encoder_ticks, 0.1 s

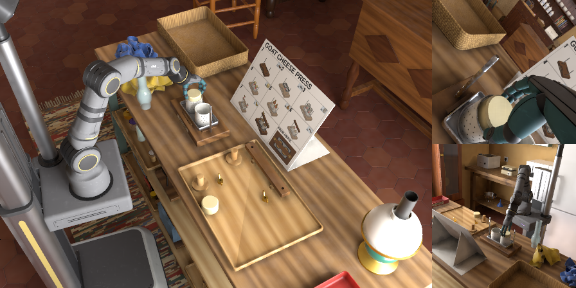R joints -18 22 16 101 -33 25 40, 495 257 912, 0 0 -100, 95 30 0, 51, tips 12 8 104, 18 71 105, 3 71 105. Torso joints 480. Camera 149 -1021 2084, 22 63 -74, 95 -32 1
1845,2299,2230,3197,1668,2336,2500,51,12,8,104,18,71,105,3,71,105,480

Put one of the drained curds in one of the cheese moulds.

1848,2297,2231,3198,1670,2337,2496,50,13,7,104,18,71,105,3,71,105,480
